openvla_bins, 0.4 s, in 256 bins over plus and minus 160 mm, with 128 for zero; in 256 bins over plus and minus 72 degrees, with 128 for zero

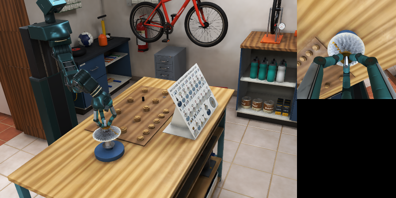R -207 114 1314, 7 89 45, -99 1 13, 20, tips 0 -19 152, 15 9 152, -16 9 152. Base. Camera 849, -7 -89 -45

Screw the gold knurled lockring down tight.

128 127 127 131 182 155 38 128 128 128 128 128 128 128 128 128 128 128 128
